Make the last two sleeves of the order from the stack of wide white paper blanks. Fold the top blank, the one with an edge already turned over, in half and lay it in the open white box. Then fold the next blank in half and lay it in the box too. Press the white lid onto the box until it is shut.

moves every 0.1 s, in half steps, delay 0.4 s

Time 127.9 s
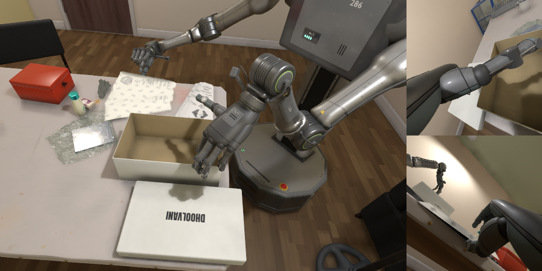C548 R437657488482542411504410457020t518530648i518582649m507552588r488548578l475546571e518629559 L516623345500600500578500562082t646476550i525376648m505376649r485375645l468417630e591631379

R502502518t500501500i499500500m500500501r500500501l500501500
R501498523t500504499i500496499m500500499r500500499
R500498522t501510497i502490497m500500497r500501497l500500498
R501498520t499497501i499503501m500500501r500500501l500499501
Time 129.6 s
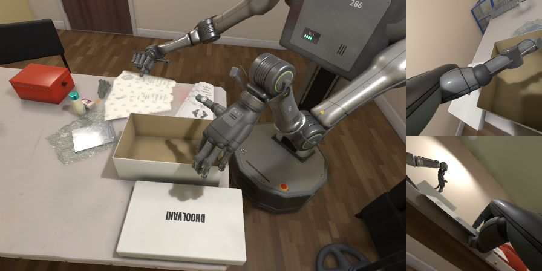C548 R437661488482541411504409458005t518539648i518573649m508552588r488548579l474547571e517631555 L516623345500600500578500562082t646476550i525376648m505376649r485375645l468417630e591631379

R505444489504500501500t500506500i500494500 L503498499
R505446486509500501500t500505500i501493499
R506448477513500502500t500506499
R505456475515500503500t501504499i501496499
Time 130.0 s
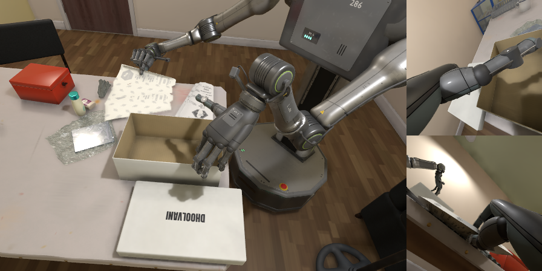C548 R437655486482539410504409459000t518544648i519566650m507552588r488548579l474547571e519630558 L516623345500600500578500562082t646476550i525376648m505376649r485375645l468417630e591631379

R506470480513500502500t502521493i503481493m500500498r500500498l501500498
Rt504536484i506466484m500500496r500500496l501500497
R502494497502500501500t506547475i509456474
Rm500500496r500500496l501500497 L503498499
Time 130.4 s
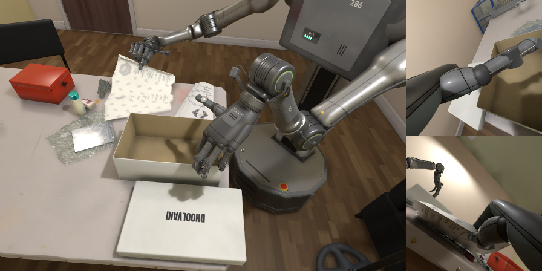C548 R438646483482544412504411455000t517546649i519563650m507552588r488548579l474547571e519626564 L516623345500600500578500562082t646476550i525376648m505376649r485375645l468417630e591631379

Rt509547475i509459474m500500496r500500497l501501497
Rt511547476m500500496r500500497
Ri508461475m500500496r500500497l500500497
Rt513544477m500500496r500501497l500500497
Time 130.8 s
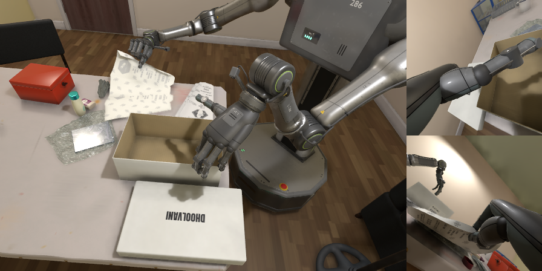C548 R438643481482549414505414450000t515548649i520558649m507552585r488548576l475547569e519624567 L516623345500600500578500562082t646476550i525376648m505376649r485375645l468417630e591631379

Rr500501497
Rm500500497r499501497l500501497
R503496499t513543478i508461476m500501497r499501497
R503488492507500500500t511536484i506468482l500501498
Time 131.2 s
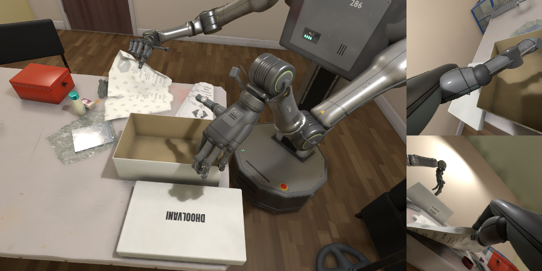C548 R438643481482548414505413450000t510551647i521557648m507552580r489548572l475548565e519624567 L516623345500600500578500562082t646476550i525376648m505376649r485375645l468417630e591631379

R505476482516500501500t511529488i505475487m500501498r500501498
R505466472525500502500t510522493i503481492m500501499r500502499l500501499
R506460466529500503500t509518495i502485494r500502499
R507460464531500504500t510515496i502487495
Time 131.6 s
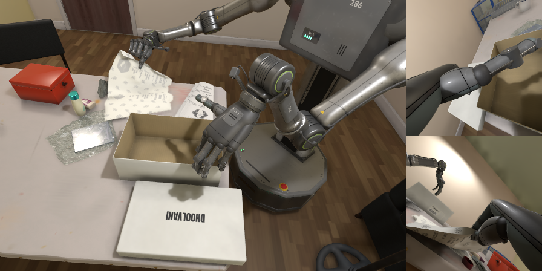C548 R438643481482548414505413450000t510551647i521557648m508552576r488549568l475548562e519624567 L516623345500600500578500562082t646476550i525376648m505376649r485375645l468417630e591631379

R505460467528502505500t510514496i502488495
R504470476519502503500t510513497i502490496
Rt510512497
Rt510511498i502491497
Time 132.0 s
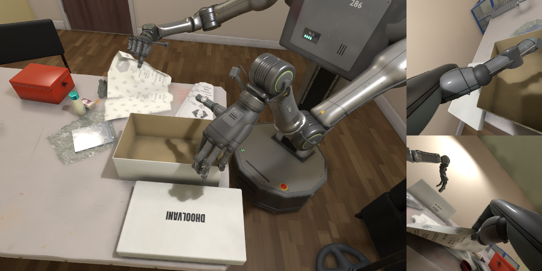C548 R438639477482558421506420440000t509551648i520558648m508554574r488550567l474549560e518620569 L516623345500600500578500562082t646476550i525376648m505376649r485375645l468417630e591631379

Rt510510498i501491497
hold
Rt510509498
Ri501492497m500500501l500500501
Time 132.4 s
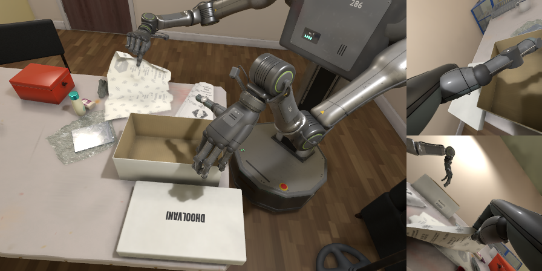C548 R439635472480568429507429430000t509552648i521559649m507554574r488551566l474550560e515616571 L516623345500600500578500562082t646476550i525376648m505376649r485375645l468417630e591631379

Rr500500501
R504498501m500499501
R504500501
hold
R503498499m500500501
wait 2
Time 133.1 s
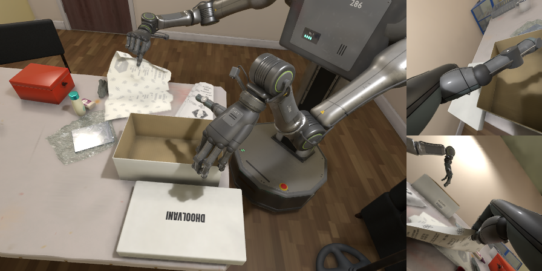C548 R439635473480568429507429430000t509551648i521558648m507554575r488551567l474550561e515616571 L516623345500600500578500562082t646476550i525376648m505376649r485375645l468417630e591631379

Rt505498501i500502501
hold
hold
Rt506498501
Rt505498501
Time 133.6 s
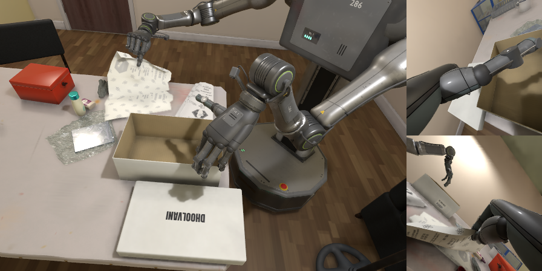C548 R439635473480568429507429430000t509551648i521558648m507553576r488551567l474550561e516616571 L516623345500600500578500562082t646476550i525376648m505376649r485375645l468417630e591631379

Rt505498501
Rt505498501
Rt504498500i500502500
Rt504498500
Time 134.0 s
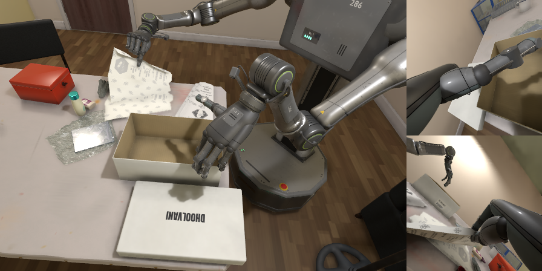C548 R439635473480568429507429430000t510547649i521559649m507553576r488551567l474550561e516616571 L516623345500600500578500562082t646476550i525376648m505376649r485375645l468417630e591631379

Rt504498500
Rt504500500i500502501
Rt504502500i500502501
Rt504503499
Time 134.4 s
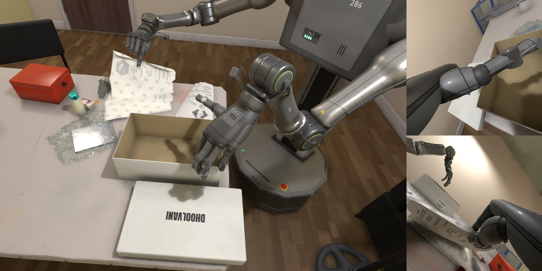C548 R439635473480568429507429430000t514543650i521558649m507553576r488551567l474550561e516616571 L516623345500600500578500562082t646476550i525376648m505376649r485375645l468417630e591631379

Rt504503499i501502500
hold
Rt503504499
Rt503505499i500502501
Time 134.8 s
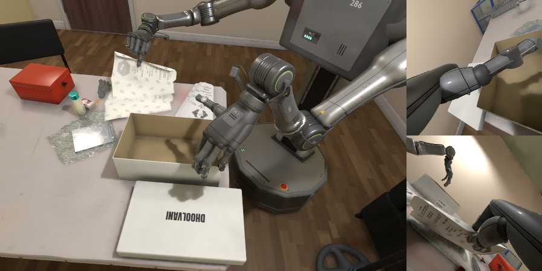C548 R439635473480568429507429430000t518542650i521559649m507553576r488551567l474550561e516616571 L516623345500600500578500562082t646476550i525376648m505376649r485375645l468417630e591631379

hold
Rt503505499
R502494497t504505499i501503501
R501486484500498500500
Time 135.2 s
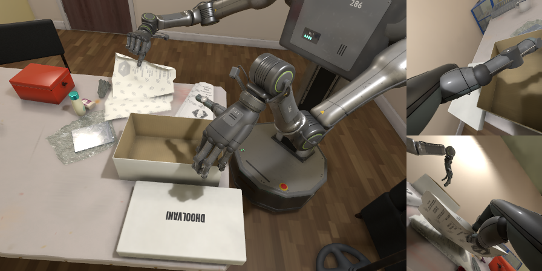C548 R439635473480568429507429430000t519542650i522558649m507553576r488551567l474550561e516616571 L516623345500600500578500562082t646476550i525376648m505376649r485375645l468417630e591631379

R500476468498496499500i501503501
R500474450t501502499i501503501
R501478435500496500500i501503501
R502486426500494500500i501503501
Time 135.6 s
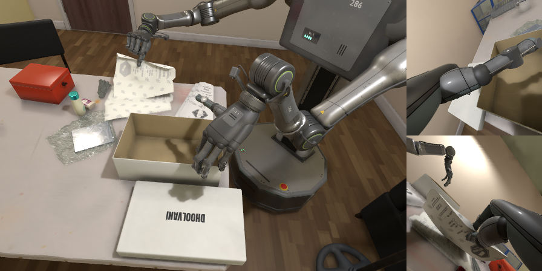C548 R439635472480568429507429430000t523545649i523563650m507553576r488551567l474550561e516616571 L516623345500600500578500562082t646476550i525376648m505376649r485375645l468417630e591631379

R501492423502494501500i501503501
R503500425511496502500
R504506430517496504500i501503501
R505510438525498505500
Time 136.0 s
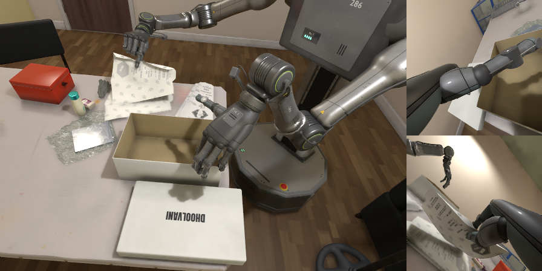C548 R438631463483568428508429430000t524548648i524566651m507553576r488551567l474550561e513617566 L516623345500600500578500562082t646476550i525376648m505376649r485375645l468417630e591631379

R505512450528500505500
R504506469521500505500i500503501
hold
R502498497504500501500i500503501
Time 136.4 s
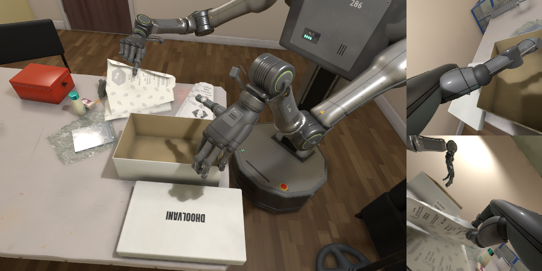C548 R438632451484572432511433426000t524548648i525569652m507553576r488551567l474550561e508622555 L516623345500600500578500562082t646476550i525376648m505376649r485375645l468417630e591631379

hold
hold
hold
Ri500499500
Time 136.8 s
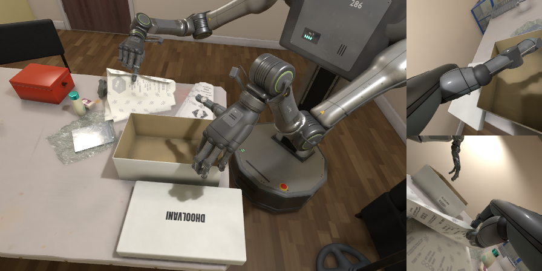C548 R438634446483579441512442419000t524548648i525571652m507553576r488551567l474550561e506623548 L516623345500600500578500562082t646476550i525376648m505376649r485375645l468417630e591631379

hold
Ri499503500
Ri500503501
hold
hold
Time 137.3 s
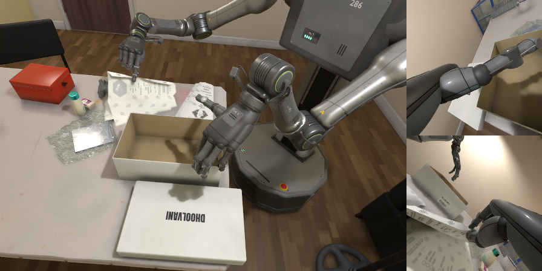C548 R438634446483579441512443419000t524548648i526575653m507553576r488551567l474550561e506623548 L516623345500600500578500562082t646476550i525376648m505376649r485375645l468417630e591631379

hold
Ri500499500
hold
hold
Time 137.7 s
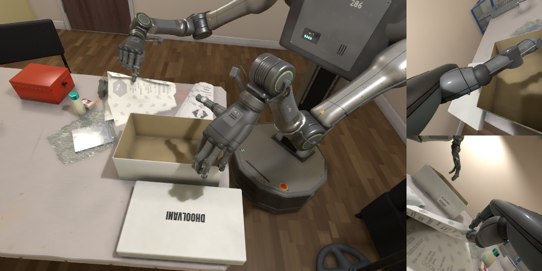C548 R438634446483579441512443419000t524548648i525576653m507553576r488551567l474550561e506623548 L516623345500600500578500562082t646476550i525376648m505376649r485375645l468417630e591631379

Ri500501500
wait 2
Rt494501500i495487497m500498512r500497511l501497510
Rt494503500i495482496
Ri496484496l501498508
Rt498505500i499490498m500501503
Rt499504499i500495499
Rt500509497i501490497m500500499r500500499l500500499
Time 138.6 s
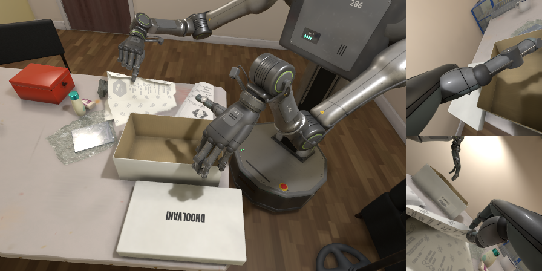C548 R438634446483579441512443419000t521548648i522571652m508551582r488548573l474547566e506623548 L516623345500600500578500562082t646476550i525376648m505376649r485375645l468417630e591631379

Rt501513495i502486495m500500496r500500496l501500497
Rt501515495i503484495
Rm500500496r500500496l501501497
Rm500500496r500500497l501501497
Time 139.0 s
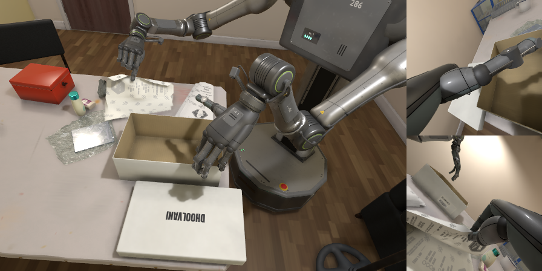C548 R438634446483579441512443419000t518547649i519565650m507552588r488548578l475547571e506623548 L516623345500600500578500562082t646476550i525376648m505376649r485375645l468417630e591631379

Rm500500496r500500497
Rm500500496r500501497l500500497
Rm500500496r500501497l500500497
Rr500501497
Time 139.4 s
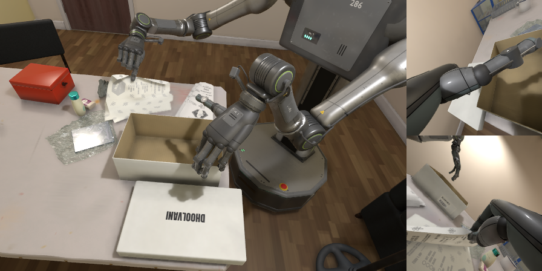C548 R438634446483579441512443419000t518547649i520563650m508552584r488548574l475547567e506623548 L516623345500600500578500562082t646476550i525376648m505376649r485375645l468417630e591631379

R503496499503506499500m500500497r500501497l500501497
R504496498509514497500m500501497
R507496497517524492500r499501498
R506496495523530491500m500501498r499501499l500501499
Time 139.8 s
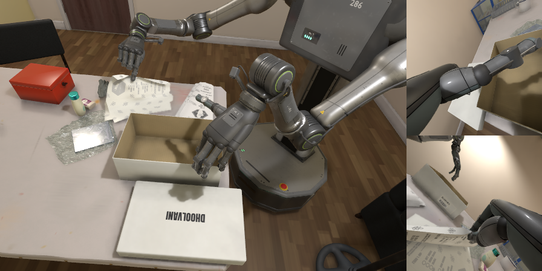C548 R438634446483579441512443419000t518547649i520563650m508552578r489548570l475548564e506623548 L516623345500600500578500562082t646476550i525376648m505376649r485375645l468417630e591631379

R506494495526534491500m500501499r499502499
R504494493527536489500l500501499
R504494493527538489500
R503496492527538489500r500501499
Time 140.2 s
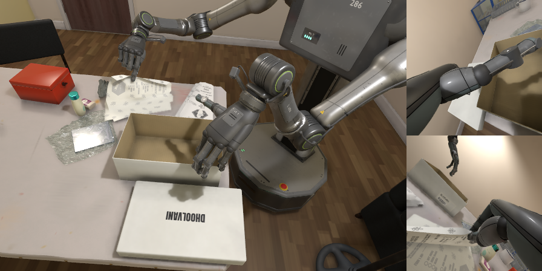C548 R439635446480583449503448415000t518547649i520563650m508553575r488549568l474549561e506623549 L516623345500600500578500562082t646476550i525376648m505376649r485375645l468417630e591631379

R503498492527538489500
R503496492528536490500
R503496492532530495500
R504498491538520501500
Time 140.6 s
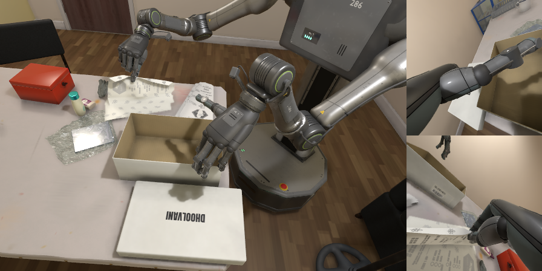C548 R439635445477592467481463409000t518547649i520563650m508554574r488551567l474550560e506624547 L516623345500600500578500562082t646476550i525376648m505376649r485375645l468417630e591631379

R503500488543510505500
R506500485546504507500
R506502485548502508500
R507502483549500509500
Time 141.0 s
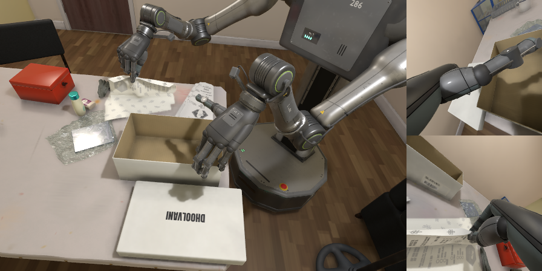C548 R439635445478597489461480410000t518547649i520563650m508554574r488551566l474550560e504626537 L516623345500600500578500562082t646476550i525376648m505376649r485375645l468417630e591631379

R506504485549500509500
R506504485549500509500
R507506486548502508500
R507506486548502508500
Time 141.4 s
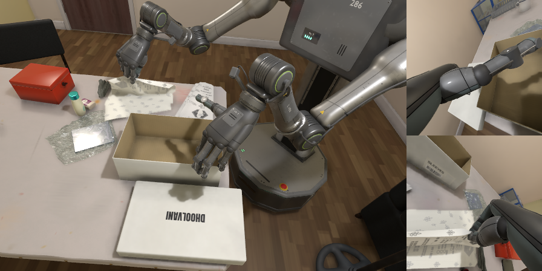C548 R439636444474595515458503409000t518547649i520563650m508554574r488551566l474550560e502628520 L516623345500600500578500562082t646476550i525376648m505376649r485375645l468417630e591631379

R507506486548500508500
R506506485549500509500
R506508485549500509500
R506508485549500509500
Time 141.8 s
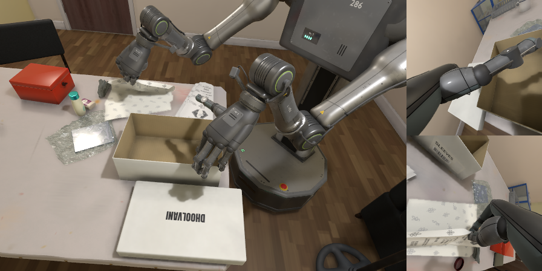C548 R439637443470586541456526414000t518548649i520563650m508554574r488551566l474550560e504630501 L516623345500600500578500562082t646476550i525376648m505376649r485375645l468417630e591631379

R506510487548500508500
R505508489545500509500
R504506491536498507500
R502504494522498503500
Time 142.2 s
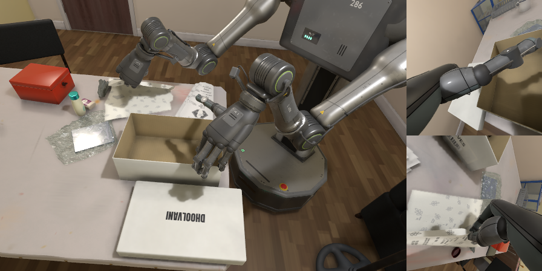C548 R440638442467570564453546425000t518548649i520563650m508554574r488551566l474550560e509632483 L516623345500600500578500562082t646476550i525376648m505376649r485375645l468417630e591631379

R502502497511498502500
hold
hold
hold
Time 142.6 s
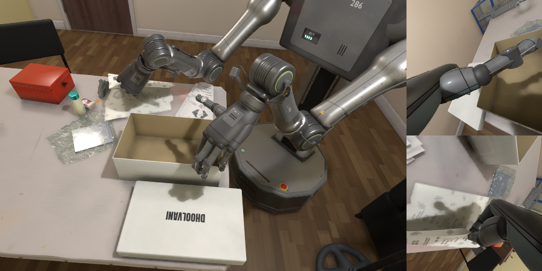C548 R440638441465551578451561438000t518548649i520564650m508554574r488551566l474550560e515632471 L516623345500600500578500562082t646476550i525376648m505376649r485375645l468417630e591631379

R503474502489500498500
R504452505479502495500
R502428508467502495500
R502422508462504496500
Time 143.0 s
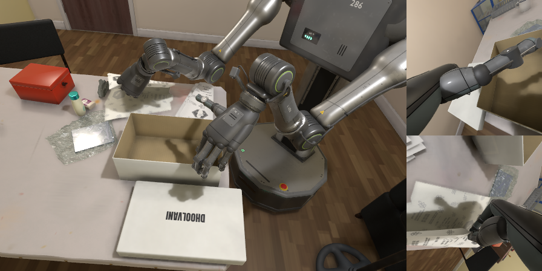C548 R440639441464549580450562440000t518548649i520564650m508554574r488551566l474550560e516632469 L516623345500600500578500562082t646476550i525376648m505376649r485375645l468417630e591631379

R501432506457504495500
R503448502456504494500
R504460501456504494500
R504466498456504494500
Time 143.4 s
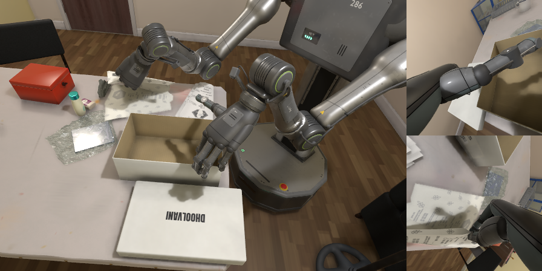C548 R440631441466559573451555432000t518548649i520563650m508554574r488551566l474550560e512630472 L516623345500600500578500562082t646476550i525376648m505376649r485375645l468417630e591631379

R505468496454504493500
R503472495454504493500
R504478493453502495500
R504484491453502495500
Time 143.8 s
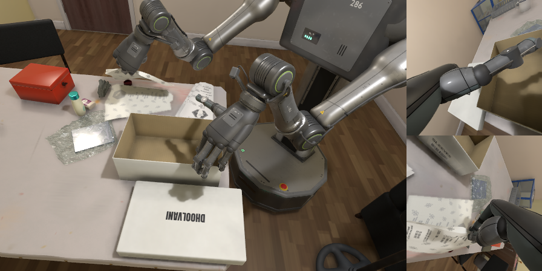C548 R440623440469577556451537421000t518548649i520563650m508554574r488551566l474550560e503625482 L516623345500600500578500562082t646476550i525376648m505376649r485375645l468417630e591631379

R505490489453500495500
R505496489453500495500
R503500488454500493500
R505504486456500494500
